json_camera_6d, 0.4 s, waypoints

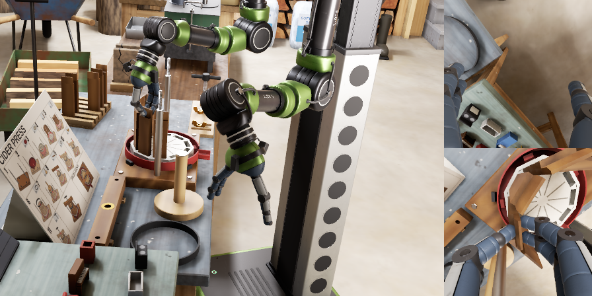R -220 -110 1759, -2 86 51, 60 -40 69, 3, tips 0 -10 145, 12 10 146, -12 10 147. L 40 124 1323, -8 89 45, 77 34 -54, 126, tips 0 75 145, 12 -74 147, -12 -74 147. Base. Camera 905, 8 -89 -44
{"right": {"position": [-0.220, -0.110, 1.759], "rotation": [-0.802, -0.322, 0.504, 0.598, -0.401, 0.695], "gripper": 0.003, "thumb": [0.000, -0.010, 0.145], "index": [0.012, 0.010, 0.146], "middle": [-0.012, 0.010, 0.147]}, "left": {"position": [0.040, 0.124, 1.323], "rotation": [0.634, -0.302, 0.712, 0.769, 0.341, -0.540], "gripper": 0.126, "thumb": [0.000, 0.075, 0.145], "index": [0.012, -0.074, 0.147], "middle": [-0.012, -0.074, 0.147]}, "base": [0.000, 0.000, 0.000]}

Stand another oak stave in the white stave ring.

{"right": {"position": [-0.231, -0.149, 1.755], "rotation": [-0.813, -0.309, 0.494, 0.583, -0.405, 0.704], "gripper": 0.011, "thumb": [0.000, -0.013, 0.145], "index": [0.012, 0.014, 0.146], "middle": [-0.012, 0.013, 0.147]}, "left": {"position": [0.040, 0.124, 1.323], "rotation": [0.634, -0.301, 0.712, 0.769, 0.341, -0.540], "gripper": 0.126, "thumb": [0.000, 0.075, 0.145], "index": [0.012, -0.074, 0.147], "middle": [-0.012, -0.074, 0.147]}, "base": [0.000, 0.000, 0.000]}
